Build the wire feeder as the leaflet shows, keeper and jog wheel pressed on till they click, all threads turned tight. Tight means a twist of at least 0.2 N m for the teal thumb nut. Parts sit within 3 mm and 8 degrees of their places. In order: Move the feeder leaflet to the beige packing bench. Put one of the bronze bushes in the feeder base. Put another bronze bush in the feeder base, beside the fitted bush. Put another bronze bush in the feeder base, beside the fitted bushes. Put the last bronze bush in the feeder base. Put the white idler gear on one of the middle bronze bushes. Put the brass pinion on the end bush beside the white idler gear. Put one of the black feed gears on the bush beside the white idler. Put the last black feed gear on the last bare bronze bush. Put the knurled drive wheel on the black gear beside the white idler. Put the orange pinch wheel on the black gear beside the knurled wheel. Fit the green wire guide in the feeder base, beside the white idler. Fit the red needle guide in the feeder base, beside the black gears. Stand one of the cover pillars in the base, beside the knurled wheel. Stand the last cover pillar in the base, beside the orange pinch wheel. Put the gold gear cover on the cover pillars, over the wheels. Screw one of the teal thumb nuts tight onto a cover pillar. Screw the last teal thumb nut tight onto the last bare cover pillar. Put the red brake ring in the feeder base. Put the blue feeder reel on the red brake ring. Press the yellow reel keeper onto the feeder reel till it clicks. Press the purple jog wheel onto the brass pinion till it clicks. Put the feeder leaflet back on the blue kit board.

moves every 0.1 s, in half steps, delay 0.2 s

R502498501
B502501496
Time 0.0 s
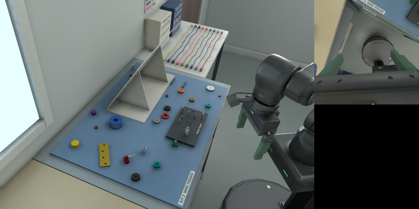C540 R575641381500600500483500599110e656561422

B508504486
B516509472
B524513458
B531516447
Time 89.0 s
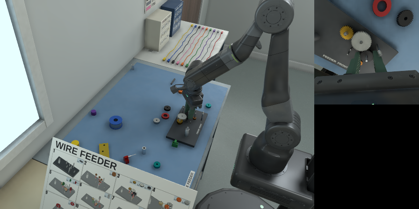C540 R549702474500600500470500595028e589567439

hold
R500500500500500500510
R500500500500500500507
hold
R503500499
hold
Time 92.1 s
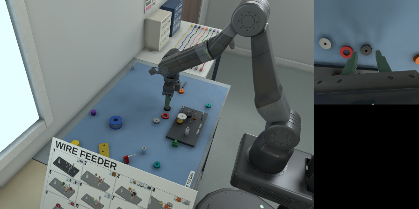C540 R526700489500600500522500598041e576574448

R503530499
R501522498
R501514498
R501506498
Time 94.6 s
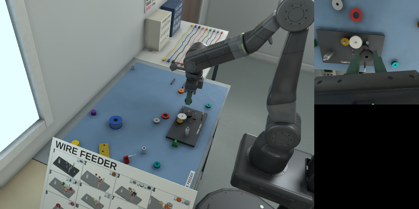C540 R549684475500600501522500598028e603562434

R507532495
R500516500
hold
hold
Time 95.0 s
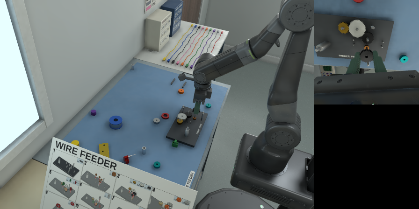C540 R556693471500600500522500598028e601562434

hold
R501502498
R501504498
R500506500
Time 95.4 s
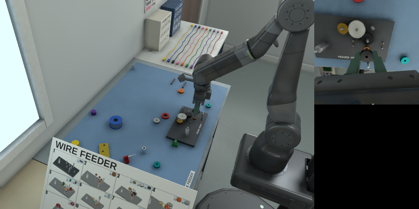C540 R556693471500600500522500598028e601562434

R500508500
R503510499
R503510499
R500510500
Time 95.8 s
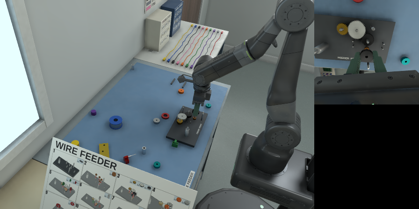C540 R556694471500600500522500598028e600563435

R500510500
R501510498
R503510499
R501510498
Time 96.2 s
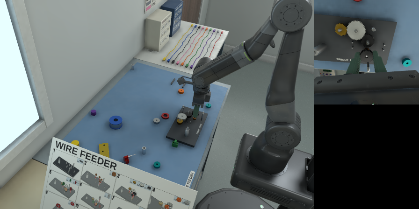C540 R556697471500600500522500598028e598563436

R500510500
R500510500
R500510500
R501510498
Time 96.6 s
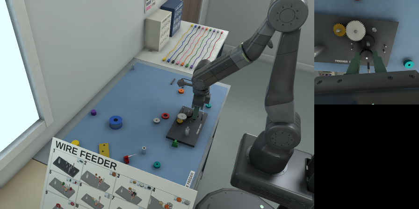C540 R556699471500600500522500598028e596564437

R503510499
hold
hold
hold
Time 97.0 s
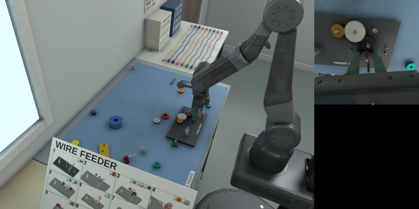C540 R556702471500600500522500598028e593565438

R500500500500500500510
R500500500500500500507
hold
hold
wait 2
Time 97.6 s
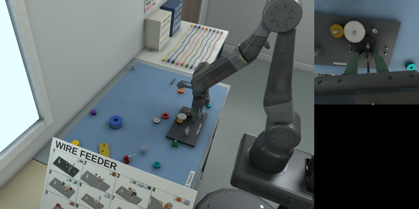C540 R556702471500600500522500598034e593565438

R501492498
R501478498
R494458499
R480436498
R450432494500500500506
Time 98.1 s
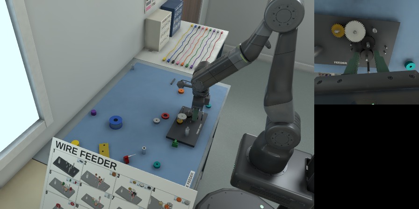C540 R556700470500600500522500598035e595564437

R414446489
R389470488
R378490487
R384508488
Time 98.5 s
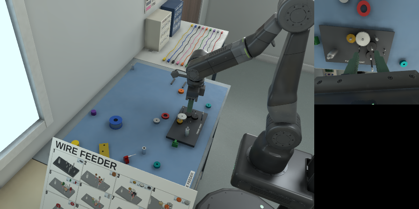C540 R545687469500600500522500598038e599563433

R398524489
R422536491
R450546494
R476544498
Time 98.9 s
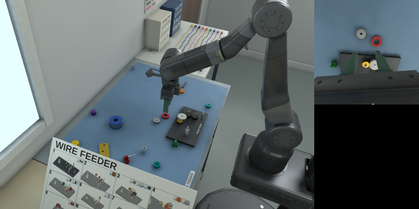C540 R518689466501600500522499598041e579571435

R494532499
R503518499
hold
R502500501
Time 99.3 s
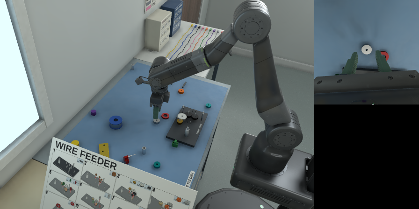C540 R513697466501600500522500598041e573574436

hold
hold
R501502498
R501508498
R503518499
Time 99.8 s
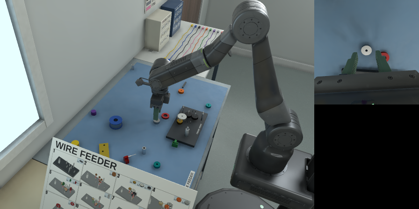C540 R513698466500600500522500598041e572574436

R503526499
R503530499
R503530499
R502524501
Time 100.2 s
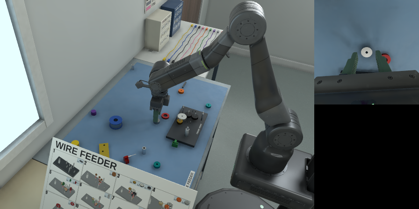C540 R513702466500600500522500598041e570576437

R502516501
hold
hold
R501498498500500500477
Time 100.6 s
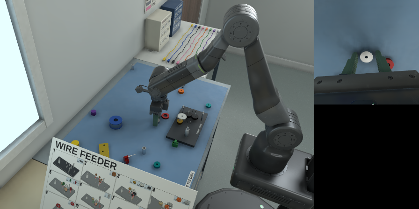C540 R513707466500600500522500598041e566578437

hold
hold
hold
hold
hold
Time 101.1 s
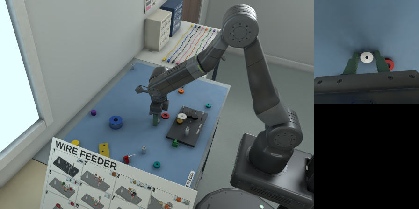C540 R513707466500600500522500598028e566578437

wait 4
R504498500
hold
hold
hold
R500482500
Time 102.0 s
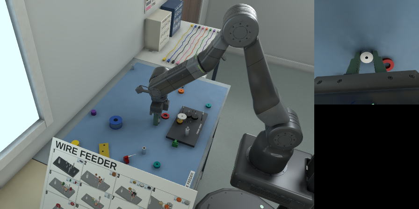C540 R513707466500600500522500598028e566578437

R504462500
R521436503
R546422508
R579424516
R607440523
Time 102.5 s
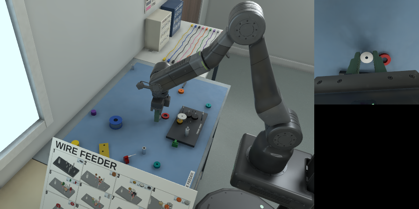C540 R515700466500600500522500598028e572574436

R616462524
R610484522
R588510516
R562528513
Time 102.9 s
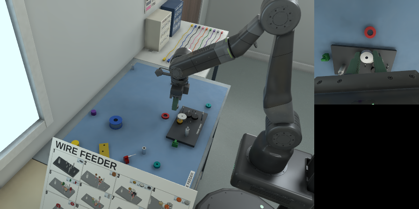C540 R538687471500600500522500598028e596564435

R533532508
R511526502
R501514498
hold
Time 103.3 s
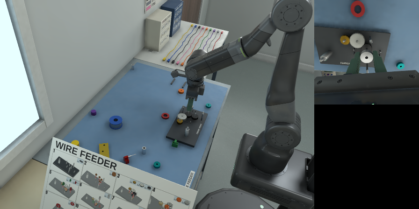C540 R549692474500600500522500598028e597564436

hold
hold
hold
R500502500
R500506500
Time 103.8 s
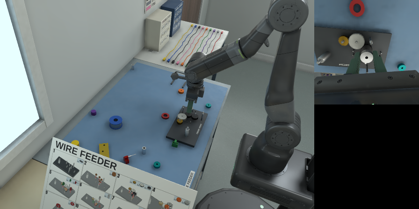C540 R549693473500600500522500598028e596564436

R501508498
R503508499
R503508499
R500510500
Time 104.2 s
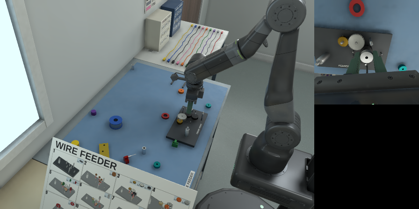C540 R549695473500600500522500598028e595564437

R501510498
R501510498
R502510501
R502510501
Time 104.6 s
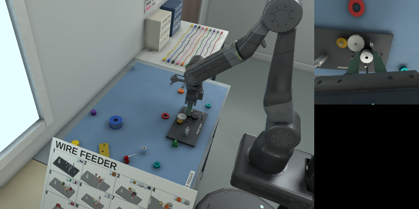C540 R549697473500600500522500598028e593565438

R501508498
R501506498
hold
hold
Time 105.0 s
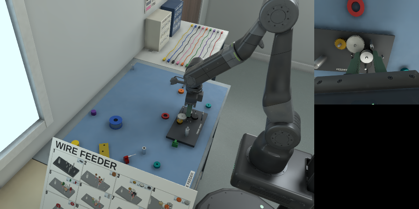C540 R549699473500600500522500598028e591566438

hold
R502500501500500500510
R502500501500500500507
hold
R501498498
hold
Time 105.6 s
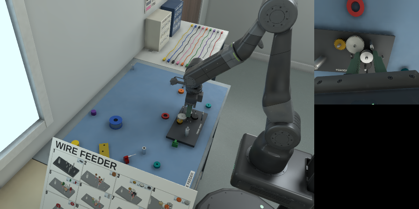C540 R549699474500600500522500598035e591566439

hold
R503490499
R503474499
R500452512500502500500
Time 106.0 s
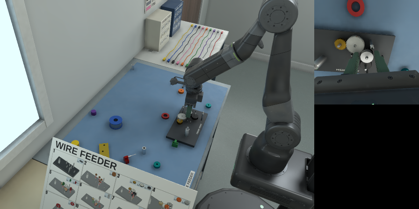C540 R549699473501600500522500598035e591566439

R497432533500504500500
R496432567500506500506
R493452603500510500500
R491476627500512500500
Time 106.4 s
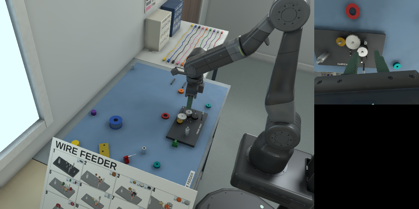C540 R548688478500600500523500597035e598564437

R489496635500514500500
R492514629500512500500
R493530619502512501500
R494544594503510499500
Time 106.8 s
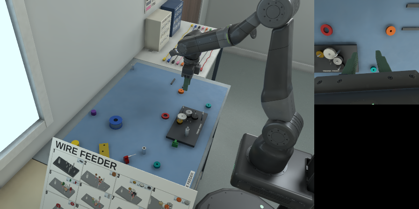C540 R546684505500600499532501595041e594567448

R496554562503506499500
R498552531
R498538511502502501500
R500522500
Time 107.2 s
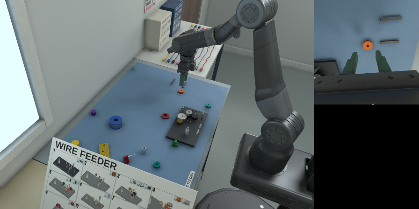C540 R545694523500600499538500593041e585575463

hold
hold
hold
hold
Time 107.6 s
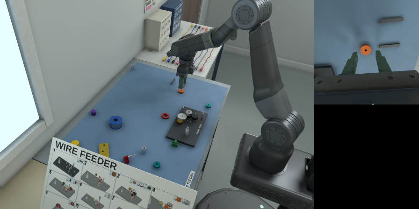C540 R545698524500600500539500592041e582577466

hold
R500500496
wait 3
R501502498
R501508498
R501518498
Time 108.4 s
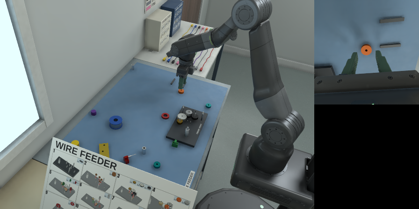C540 R544698524500600500539500592041e582577466

R502524497
R500528496
R500530496
R501524498
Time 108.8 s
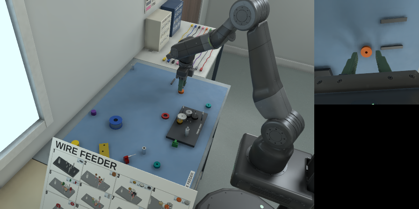C540 R544702524500600500539500592041e581579467

R503514499
hold
hold
R501498498500500500477
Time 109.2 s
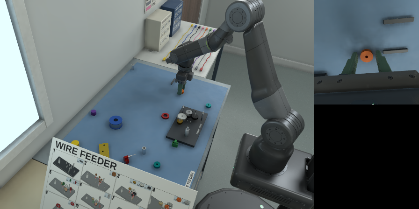C540 R544707524500600500539500592041e578581469

hold
hold
hold
hold
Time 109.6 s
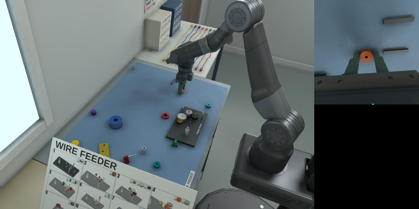C540 R544707524500600500539500592028e578581469

hold
R500484496
R502468489
R508456463
R516450433
R522448404
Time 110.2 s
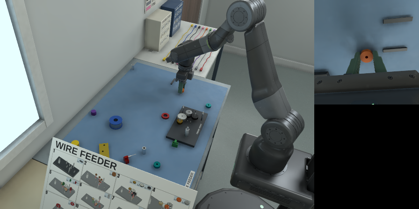C540 R544704523500600500539500592028e580580468

R524454387
R525462378
R525470378
R525480385
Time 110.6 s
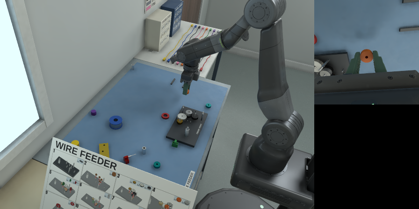C540 R548694504500600501539500592028e589570453

R524488396
R518500413
R512508435
R508516463
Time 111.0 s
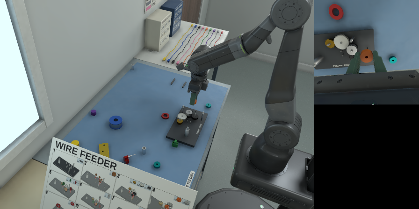C540 R554689480500600501539499592028e601563437

R504518481
R501512494
hold
hold
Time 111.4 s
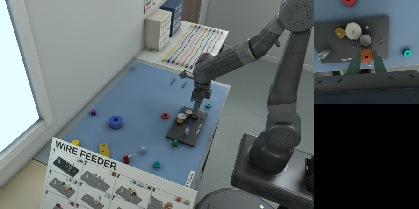C540 R556692470500600500539500592028e602562434

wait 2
R500500500
R501500503
hold
R500500500
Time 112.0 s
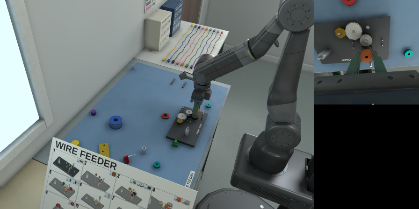C540 R556693470500600500539500592028e602562434

hold
hold
R501500498
R501502498
R501506498
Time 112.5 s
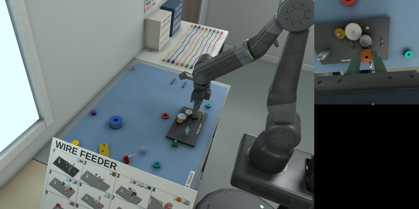C540 R556693471500600500539500592028e601562434

R501508498
R501510498
R502510501
R502510501
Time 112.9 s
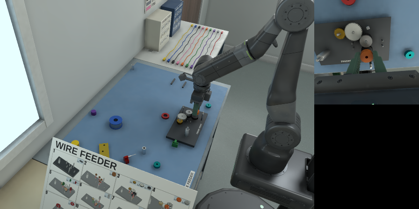C540 R556694470500600500539500592028e600563435

R501510498
R501510498
R501510498
R500510500
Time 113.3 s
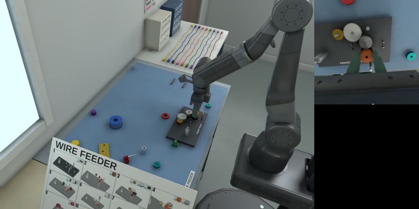C540 R556697470500600500539500592028e598563436

R500510500
R501508498
hold
hold
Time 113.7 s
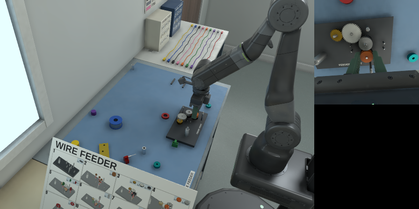C540 R556699471500600500539500592028e596564436

hold
R500500500500500500510
R500500500500500500507
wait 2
R501490498
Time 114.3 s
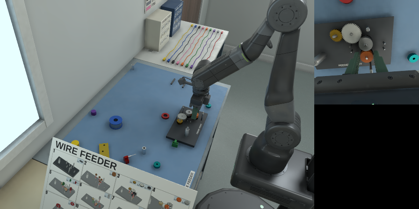C540 R556699471500600500539500592038e595564437

R503476499
R498456492
R487436479500498500500
R471434451500494500486
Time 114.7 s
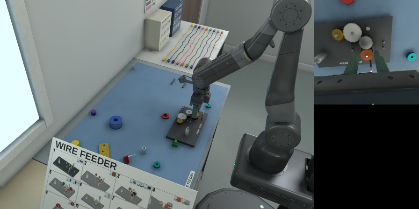C540 R556696470500600500539500592035e598563436

R451448421500492500500
R438472399498492499500
R434494392498490499500
R438514396499490502500
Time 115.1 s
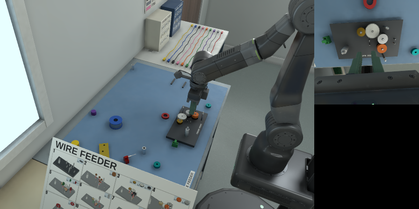C540 R548683458500600501535499594021e607561429

R443530407499492502500
R456542428497494501500
R471552455497496501500
R487550479
